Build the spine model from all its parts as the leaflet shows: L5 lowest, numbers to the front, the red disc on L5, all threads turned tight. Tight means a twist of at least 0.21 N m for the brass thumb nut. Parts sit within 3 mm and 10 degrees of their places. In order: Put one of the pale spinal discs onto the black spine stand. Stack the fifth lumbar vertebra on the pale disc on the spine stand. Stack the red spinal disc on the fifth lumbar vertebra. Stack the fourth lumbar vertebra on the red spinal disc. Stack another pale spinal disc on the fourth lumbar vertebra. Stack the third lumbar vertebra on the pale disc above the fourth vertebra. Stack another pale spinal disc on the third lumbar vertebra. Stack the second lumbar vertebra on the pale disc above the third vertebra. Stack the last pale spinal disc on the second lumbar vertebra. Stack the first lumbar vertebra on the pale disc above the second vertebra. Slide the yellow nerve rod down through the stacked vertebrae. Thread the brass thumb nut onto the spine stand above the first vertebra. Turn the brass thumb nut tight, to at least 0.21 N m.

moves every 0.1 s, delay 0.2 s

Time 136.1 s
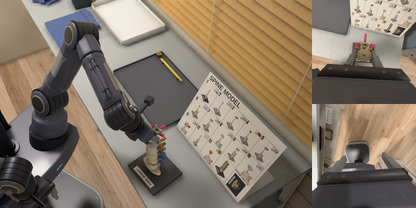C549 R411737352500600500446500416110e335661356 L493736420539586532563500422043e437668470

L499511501
L499513501
L499514500
L499512500
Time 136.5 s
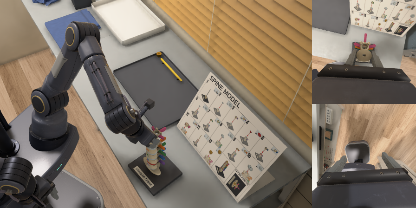C549 R411737352500600500446500416110e335661356 L493741420539587532563500422043e438669470

L499510501500500500516
L499505501
hold
hold
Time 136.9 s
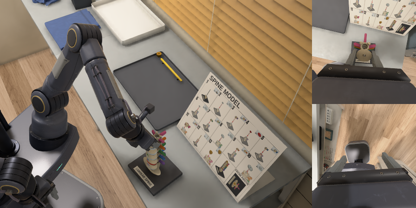C549 R411737352500600500446500416110e335661356 L493745420539587532563500422043e439669469

hold
L499499500
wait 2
L497495499
L495489497
L491480493
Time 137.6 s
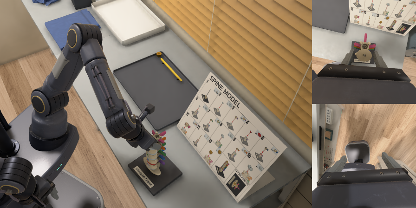C549 R411737352500600500446500416110e335661356 L493745420539587532563500422059e439669469

L487473491500499500494
L485470494499495500500
L486473501498490501500
L489481512497483503500
